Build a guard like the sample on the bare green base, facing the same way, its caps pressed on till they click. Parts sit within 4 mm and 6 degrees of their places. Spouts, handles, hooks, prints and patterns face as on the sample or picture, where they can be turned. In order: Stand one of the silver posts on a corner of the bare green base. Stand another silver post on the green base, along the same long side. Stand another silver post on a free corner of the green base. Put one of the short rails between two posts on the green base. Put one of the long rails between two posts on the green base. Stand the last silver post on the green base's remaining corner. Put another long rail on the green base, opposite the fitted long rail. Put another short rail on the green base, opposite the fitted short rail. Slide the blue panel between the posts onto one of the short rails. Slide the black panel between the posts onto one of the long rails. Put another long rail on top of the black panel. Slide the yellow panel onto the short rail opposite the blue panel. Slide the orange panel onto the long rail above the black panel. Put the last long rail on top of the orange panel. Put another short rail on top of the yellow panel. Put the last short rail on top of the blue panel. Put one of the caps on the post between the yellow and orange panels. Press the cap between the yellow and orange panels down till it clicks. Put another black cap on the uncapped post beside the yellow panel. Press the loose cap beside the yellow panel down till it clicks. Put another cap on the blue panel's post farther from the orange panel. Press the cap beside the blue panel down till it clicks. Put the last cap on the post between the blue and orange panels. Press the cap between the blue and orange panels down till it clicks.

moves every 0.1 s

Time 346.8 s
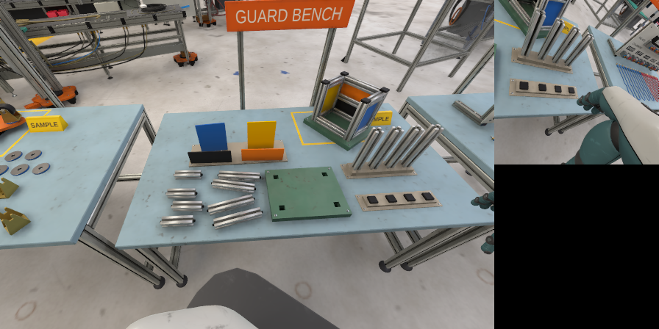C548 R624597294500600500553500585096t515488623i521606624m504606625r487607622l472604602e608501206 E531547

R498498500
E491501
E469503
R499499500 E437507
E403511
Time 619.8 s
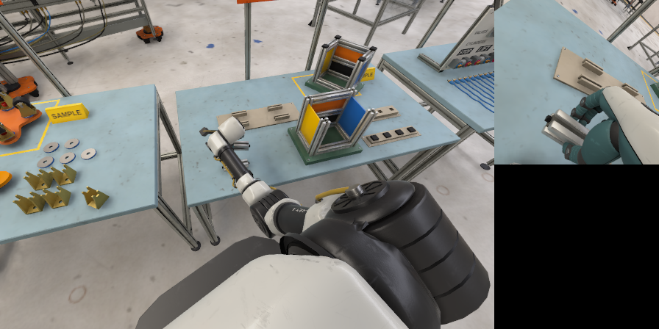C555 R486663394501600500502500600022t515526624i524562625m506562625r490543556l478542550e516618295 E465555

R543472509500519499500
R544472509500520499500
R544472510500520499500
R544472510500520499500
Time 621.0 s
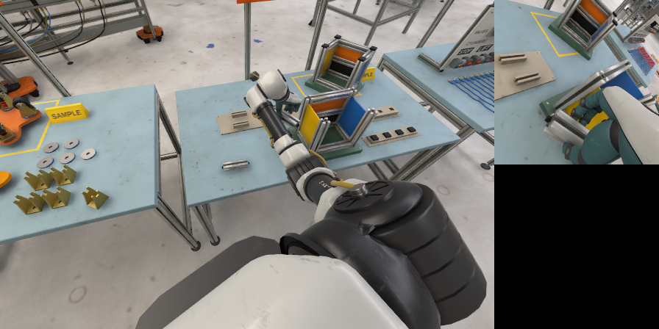C555 R540632407504600499575498566022t515526624i524562625m506562625r490543556l478542550e539607314 E465555

R544472509500520499500
R544472509500519499500
R543472509501519499500
R542473509501518499500
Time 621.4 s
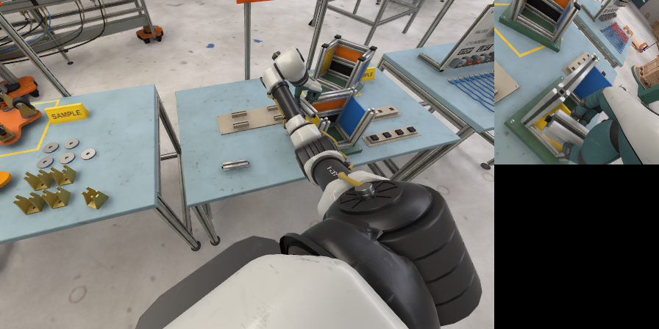C555 R558622411504600498590498543022t515526624i524562625m506562625r490543556l478542550e544597323 E465555

R537476507500516498500
R530480506500513499500
R520488503500510499500
R511499501
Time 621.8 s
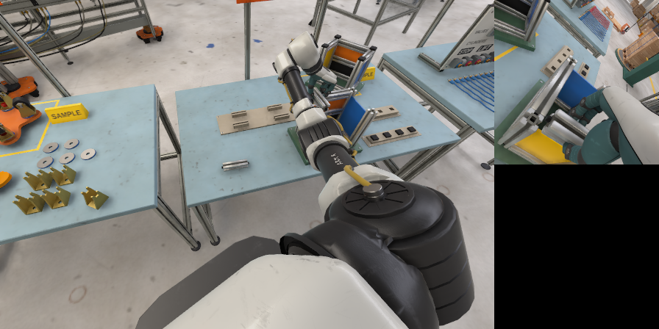C555 R569616414504600497596497526022t515526624i524562625m506562625r490543556l478542550e545588329 E465555

R504506499500502499500
R501510498
R500507498
R500503498m500489495
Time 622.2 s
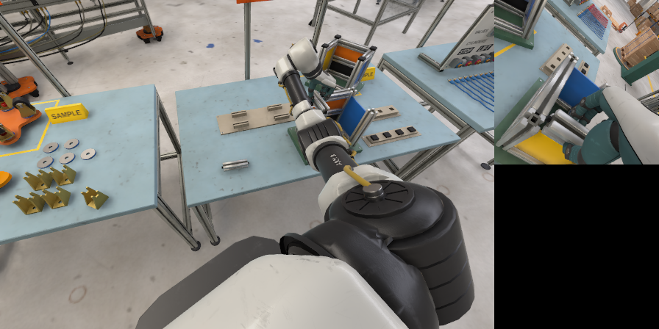C555 R570621414505600497597496526022t515526624i524562625m506562625r490543556l478542550e544589329 E465555

hold
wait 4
R499497498
hold
R499496497
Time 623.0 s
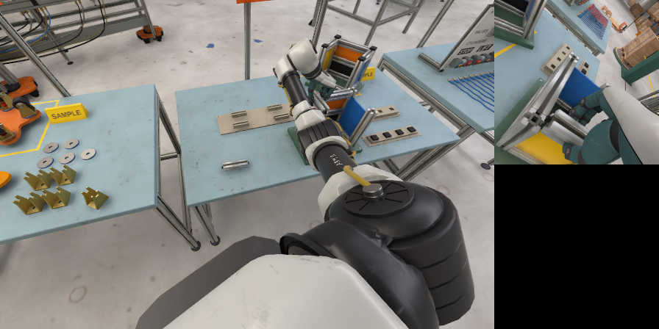C555 R570621414505600497597496526022t515526624i524562625m506562625r490543556l478542550e544589329 E465555

hold
hold
hold
R500499498499501500500
R500501498499502500500
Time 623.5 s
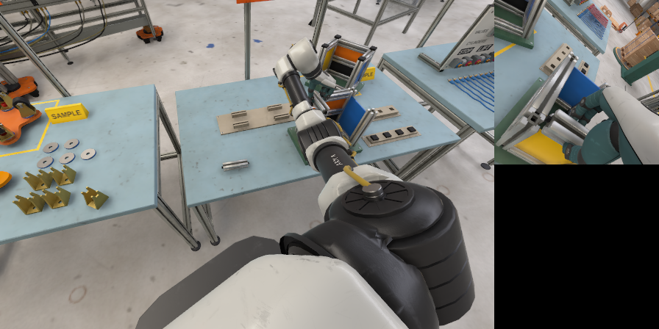C555 R570621414505600496597496525022t515526624i524562625m506562625r490543556l478542550e544589329 E465555

R500503498498502499500
R500505498
R500507498
R500508498
